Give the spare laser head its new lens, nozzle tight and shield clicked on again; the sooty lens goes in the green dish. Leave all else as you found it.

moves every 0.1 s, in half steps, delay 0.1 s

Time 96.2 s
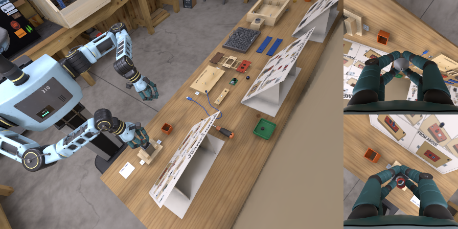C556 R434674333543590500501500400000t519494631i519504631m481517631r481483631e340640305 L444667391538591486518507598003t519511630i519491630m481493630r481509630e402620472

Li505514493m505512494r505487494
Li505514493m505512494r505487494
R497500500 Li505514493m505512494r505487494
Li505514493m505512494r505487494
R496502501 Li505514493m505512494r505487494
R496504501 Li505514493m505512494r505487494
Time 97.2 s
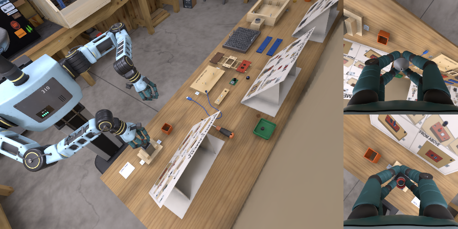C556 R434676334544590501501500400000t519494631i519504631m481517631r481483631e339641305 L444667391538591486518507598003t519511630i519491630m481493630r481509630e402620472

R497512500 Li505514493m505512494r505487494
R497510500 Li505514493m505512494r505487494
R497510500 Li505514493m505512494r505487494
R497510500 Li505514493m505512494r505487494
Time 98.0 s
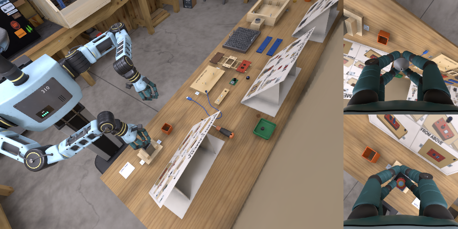C556 R434679334544590501501500400000t519494631i519504631m481517631r481484631e339642306 L443667391538591486518507598003t519511630i519491630m481493630r481509630e402620472

Li505514493m505512494r505487494
Li505514493m505512494r505487494
Li505514493m505512494r505487494
Li505514493m505512494r505487494
Rt500508496i500486492m500484494r500515494 Li505514493m505512494r505487494
Rt500499499i500497497m500492497r500507497 Li505514493m505512494r505487494
Rt500487500i500513499m500503499r500496499 Li505514493m505512494r505487494
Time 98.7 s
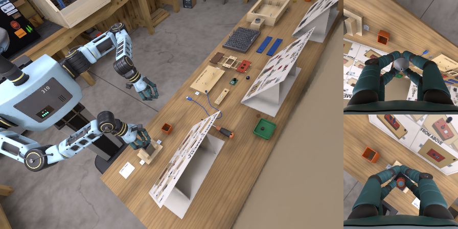C556 R434679334544590501501500400000t519493631i519504631m481517631r481483631e339642306 L444667391538591486518507598003t519511630i519491630m481493630r481509630e402620472

Rt500481500i500521500m500509500r500491500 Li505514493m505512494r505487494
Rt500484501m500509500r500491500 Li505514493m505512494r505487494
Ri500512501 Li505514493m505512494r505487494
Rm500503500r500497500 Li505514493m505512494r505487494
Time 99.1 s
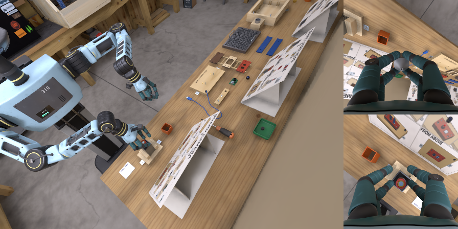C556 R434679334544590501501500400031t519475631i519523631m481525631r481475631e339642306 L444667391538591486518507598003t519511630i519491630m481493630r481509630e402620472

Li505514493m505512494r505487494
R494492499 Li505514493m505512494r505487494
R494478499 Li505514493m505512494r505487494
R492460494500502500500 L495496488501500502500i505514493m505512494r505487494
R486442480500508500500 L487490459504502507500i505514493m505512494r505487494
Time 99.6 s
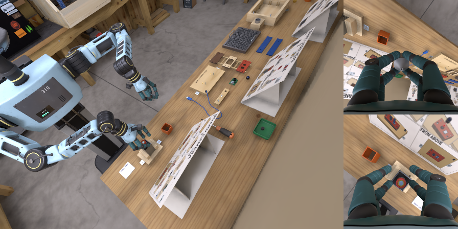C556 R434678334544590501501500400036t519474631i519525631m481526631r481474631e339642306 L444667391538591486518507598003t519511630i519491630m481493630r481509630e402620472

R476436458501514502500 L480486426507504512500i505514493m505512494r505487494
R460442429501518502500 L474482392510506518500i505514493m505512494r505487494
R447456404500520503500 L471480374509508521500i505514493m505512494r505487494
R438470390500522503500e456502430 L468480363509510524500i505514493m505512494r505487494
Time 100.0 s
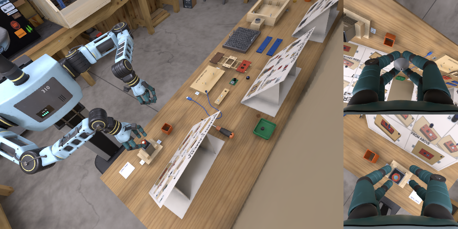C556 R431668328543590498495500400036t519474631i519526631m481526631r481474631e338639301 L441665381532594489519505598003t519511630i519491630m481493630r481509630e410616462

R434482386501524504500e450502430 L465482363509510524500i505514493m505512494r505487494
R432492385501524504500 L465488366509510524500i505514493m505512494r505487494e537468350
R432500385500524503500 L465496366509508524500i505514493m505512494r505487494e523476349
R430504384500524503500 L468510366508508522500i505514493m505512494r505487494
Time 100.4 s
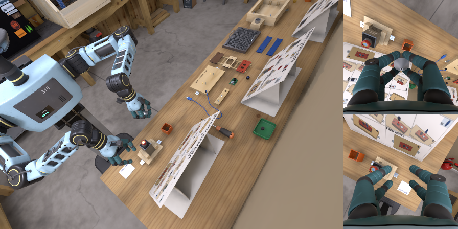C556 R421665309542591493482501402036t519474631i519526631m481526631r481474631e329640289 L436663358518598494524501597003t519511630i519491630m481493630r481509630e420610438

R433508384500524503500 L471526376508508522500i505514493m505512494r505487494
R433510384500524503500 L477544403505508519500i505514493m505512494r505487494
R438510393500524503500 L483556436503506516500i505514493m505512494r505487494
R448508411498520501500 L490556469500504510500i505514493m505512494r505487494
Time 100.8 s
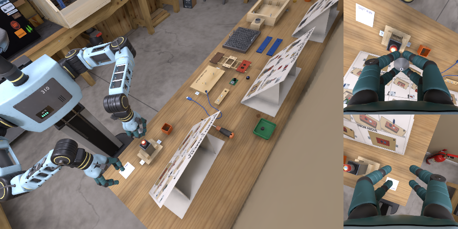C556 R411665292540591488470501405036t519474631i519526631m481526631r481474631e318643279 L432665339506600499528499596003t519511630i519492630m481493630r481509630e421609414

R461506437498514501500 L495544491i505514493m505512494r505487494
R476502465 L498526501i505514493m505512494r505487494
Li505514493m505512494r505487494
R496500495500502500500 Li505514493m505512494r505487494
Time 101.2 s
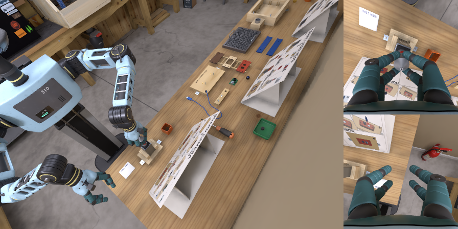C556 R403667277538591484460500408036t519474631i519526631m481526631r481474631e311644275 L430674333500600500530500595003t519511630i519492630m481493630r481509630e421613409

Li505514493m505512494r505487494
Li505514493m505512494r505487494
Li505514493m505512494r505487494
Li505514493m505512494r505487494
R498498504 Li505514493m505512494r505487494
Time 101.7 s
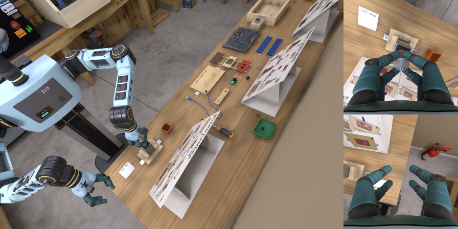C556 R402667276538591483459500409036t519474631i519526631m481526631r481474631e310644275 L430675333500600500530500595003t519511630i519492630m481493630r481509630e421613409

L500500503i505514493m505512494r505487494
Li505514493m505512494r505487494
Li505514493m505512494r505487494
Li505514493m505512494r505487494
Li505514493m505512494r505487494
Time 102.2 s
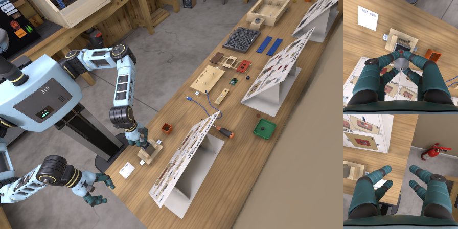C556 R402667276538591483459500409036t519474631i519526631m481526631r481474631e311644275 L430675333500600500530500595003t519511630i519492630m481493630r481509630e421614409

Li505514493m505512494r505487494
Li505514493m505512494r505487494
L498502501i505514493m505512494r505487494
L498506501i505514493m505512494r505487494
L497510500i505514493m505512494r505487494
L497514500i505514493m505512494r505487494
L498516501i505514493m505512494r505487494
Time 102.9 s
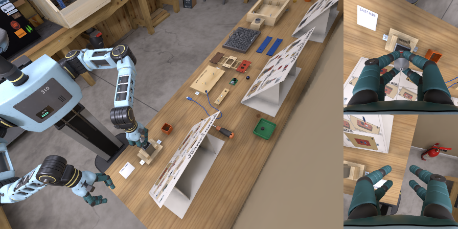C556 R402667276538591483459500409036t519474631i519526631m481526631r481474631e311644275 L430676333500600500530500595003t519511630i519492630m481493630r481509630e421614409

L498516501i505514493m505512494r505487494
L498516501i505514493m505512494r505487494
L497516503i505514493m505512494r505487494
L497518503i505514493m505512494r505487494
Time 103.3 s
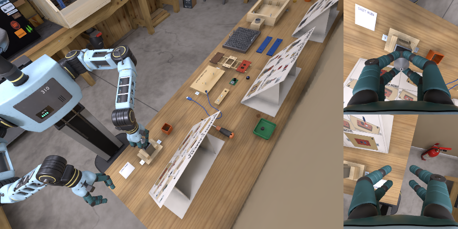C556 R402667276538591483459500409036t519474631i519526631m481526631r481474631e311644275 L431679333500600500530500595003t519511630i519492630m481493630r481509630e421615409

L497518503i505514493m505512494r505487494
L498512501i505514493m505512494r505487494
Li505514493m505512494r505487494
L498500501i505515493m505512494r505488494
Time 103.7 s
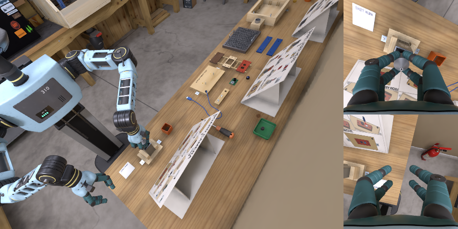C556 R402667276538591483459500409036t519474631i519526631m481526631r481474631e311644275 L430682333500600500530500595003t519511630i519492630m481493630r481509630e421617409

Li505515493m505512494r505487494
Li505514493m505512494r505487494
Li505514493m505512494r505487494
L498500501500516500500t498491496i505517491m505514493r505485493
L498500501500558500500i505517491m505514493r505485493
L497500503500600500500i505517491m506514493r506485493
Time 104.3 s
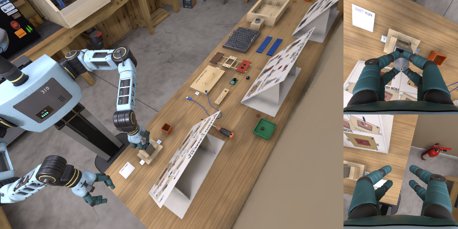C556 R402667276538591483459500409036t519474631i519526631m481526631r481474631e311644275 L430682333500600500534500594002t519511630i519492630m481494630r481509630e421617409

L497500503500626500500i505517491m506514493r506485493
L497500503500634500500i505517491m506514493r506485493
L497500503500636500500i505517491m506514493r506485493
L497500503500636500500i505517491m506514493r506485493e499496498
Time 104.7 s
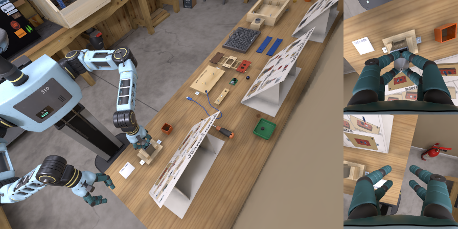C556 R402667276538591483459500409036t519474631i519526631m481526631r481474631e311644275 L430682333500600500587500549002t519511630i519492630m481494630r481509630e421617409

L498500504500638500500i505517491m506514493r506485493
L498500504500638500500i505517491m506514493r506485493
L498500504499638498500i505517491m506514493r506485493
L498500504499638498500i505517491m506514493r506485493
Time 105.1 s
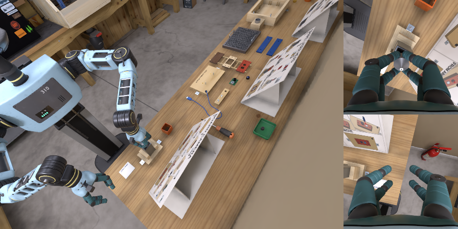C556 R402667276538591483459500409036t519474631i519526631m481526631r481474631e311644275 L430682333500600500598500481002t519510630i519492630m481494630r481509630e421617409

L500500503500638500500i505517491m506514493r506485493
L501500504500638500500i505517491m506514492r506485492
L501500504500638500500i505517491m506514492r506485492
L501500504499638498500i505517491m506514493r506485493
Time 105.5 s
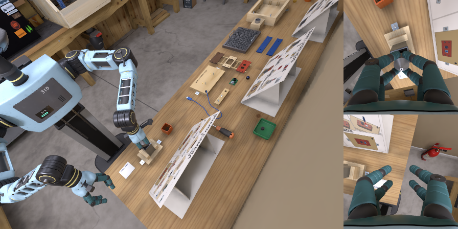C556 R402667276538591483459500409036t519474631i519526631m481526631r481474631e311644275 L430682334500600500546500411002t519511630i519492630m481494629r481509629e421618409

L501500502499638498500i505517491m506514493r506485493
L501500502500636500500i505517491m506514493r506485493
L501500502500636500500i505517491m506514493r506484493
Re503498500 L501500502500638500500i505517491m506514493r506484493e499498496
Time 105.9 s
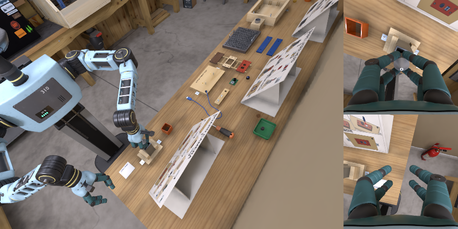C556 R402667276538591483459500409036t519474631i519526631m481526631r481474631e311644275 L430682334500600500468500405002t519511630i519492630m481494629r481509630e421619410

L501500502500638500500i506517491m506514493r506484493
L501500502500638500500i506517491m506514493r506484492
L500500500500638500500i506517491m506514493r506484492
L500500500500638500500i506517491m506514493r506484492
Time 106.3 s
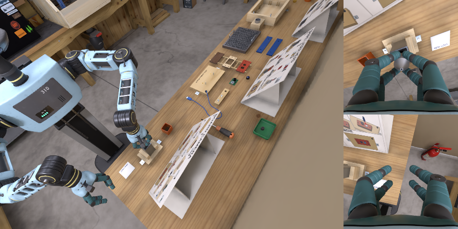C556 R402667276538591483459500409036t519474631i519526631m481526631r481474631e311644275 L431682334500600500409500458002t519511630i519492630m481494629r481509630e421619410

L500500500500638500500i506517491m506514493r506484492
L500500500500638500500i506517491m506514493r506484492
L500500500500636500500i506517491m506514493r506484492
L499500498500636500500i506517491m506514493r506484492
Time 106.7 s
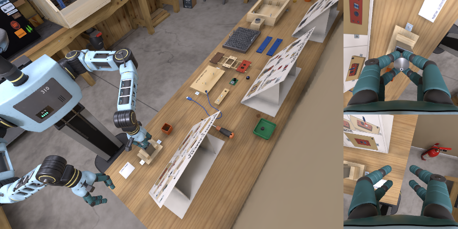C556 R402667276538591483459500409036t519474631i519526631m481526631r481474631e311644275 L431682333500600500407500536002t519511630i519492630m481494629r481509630e421619409

Re504500502 L499500498500638500500i506517491m506514493r506484492e498498494
L497500500500622500500i506517491m506514493r506484492
L498500501500580500500i506517491m506514493r506484492
Li506517491m506514493r506484492
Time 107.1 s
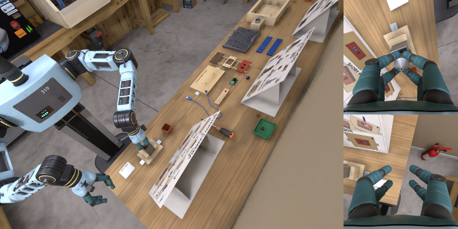C556 R402667276538591483459500409036t519474631i519526631m481526631r481474631e311644275 L431682333500600500457500590002t519511630i519492630m481494630r481509630e421619409

L498500501500512500500i506517491m506514493r506484492
Li506517491m506514493r506484492
Li506517491m506514493r506484492
Lt499492497i503515493m505512494r505486493
Lt499497499i502506498m502505498r502494498
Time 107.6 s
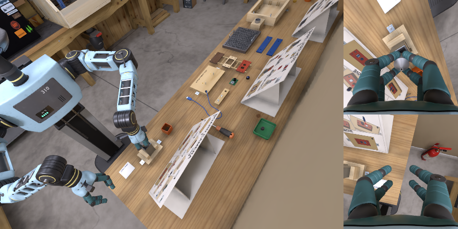C556 R402667276538591483459500409036t519474631i519526631m481526631r481474631e311644275 L431682333500600500466500594002t519511630i519492630m481494630r481509630e421619409

L498500501500498500500t500501500i500499500m500499500r500501500
L498500501500490500500t500503500i500497500m500497500r500503500
L498502501500478500500t500504500i500496500m500496500r500504500
L498500501500446500500t499508500i500491500m500489500r500508500
L498500501500410500500t499509501i500490501m500487501r500509501
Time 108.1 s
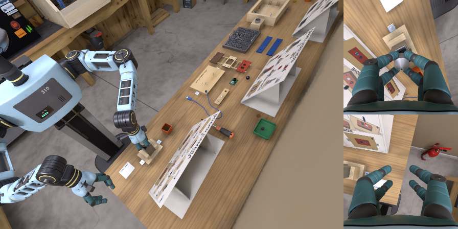C556 R402667276538591483459500409036t519474631i519526631m481526631r481474631e311644275 L431682333500600500459500591010t520514630i519488630m481490630r481512630e421619409

L498498501500384500500t499507501i500490501m500490501r500509501
L497498503499372498500t500501501i500496501m500496501r500504501
L497498503499366498500i500500501r500501500
L497498503499366498500t500498500m500501500r500499500e499494496
